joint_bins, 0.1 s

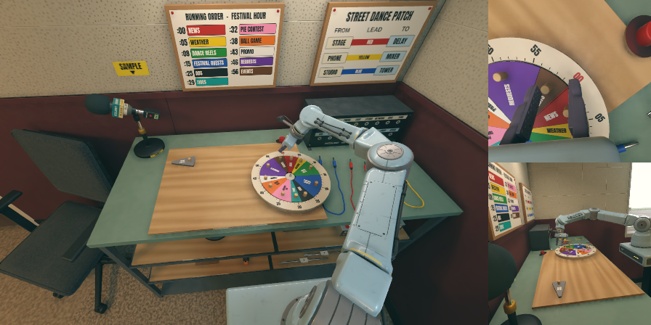R joints 44 77 75 71 144 -69 -20, 728 -76 94, 24 38 -89, 84 -55 -1, 36. Torso joints 562. Camera 21 177 702, 71 -7 -71, -9 -100 0

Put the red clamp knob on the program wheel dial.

121 125 118 118 125 136 149 165 128
